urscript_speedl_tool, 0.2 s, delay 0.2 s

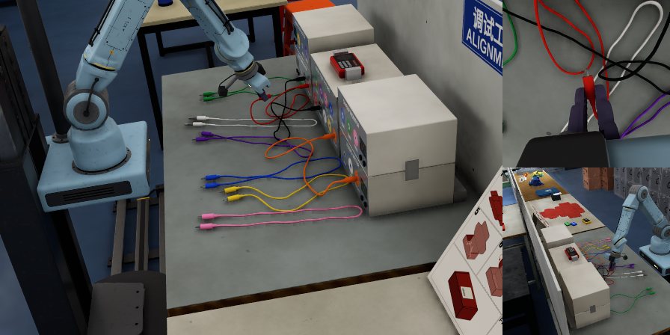R -62 806 1773, 35 92 20, 48 1 -88, 11. Base. Camera 889, -6 51 86, 99 11 0

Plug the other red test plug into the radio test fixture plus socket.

speedl(in_tool([0.166, 0.026, 0.121, -0.08, 0.00, 0.25]), a=5)
rq_move(255)
set_base([0.000, 0.000, 0.00])
